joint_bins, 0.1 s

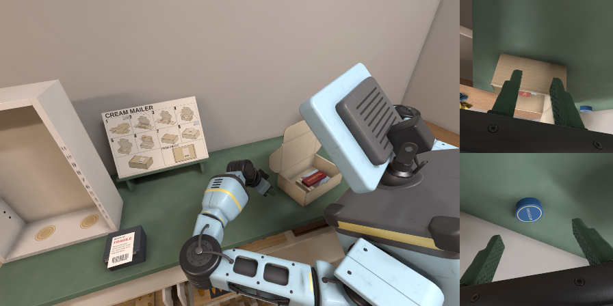R joints 127 61 -90 69 105 -70 -27, 652 -460 119, 41 29 -86, -54 84 2, 86. L joints 122 40 -85 105 114 -64 -39, 482 52 113, -10 -60 -79, 99 -17 0, 36. Torso joints 344. Base. Camera 71 545 753, 65 -50 -58, -65 -75 -8

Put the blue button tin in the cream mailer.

127 114 127 114 120 130 143 199 128 128 128 128 128 128 128 84 128 128 128 128
